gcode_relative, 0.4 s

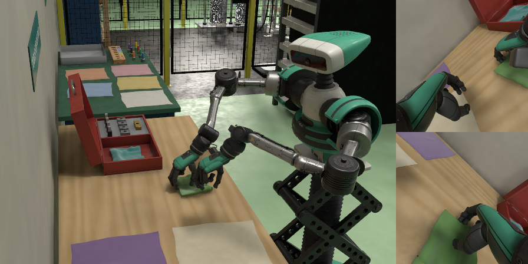R 574 -53 21, -2 0 -100, 100 7 -2, 44, tips 15 18 125, 24 76 125, 6 76 125, -10 41 66, -22 39 60. L 540 149 130, -1 -1 -100, -98 20 0, 31, tips 15 -24 124, 24 -70 125, 6 -70 125, -10 -41 66, -21 -39 60. Base. Camera 978 1469 951, -26 -87 -41, -96 28 2

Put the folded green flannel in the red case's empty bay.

T1 G91 G1 X0.2 Y0.2 Z-3.9 A0.0 B0.0 C0.3 S43.5
T2 G91 G1 X0.0 Y0.0 Z0.0 A0.0 B0.0 C0.0 S30.7
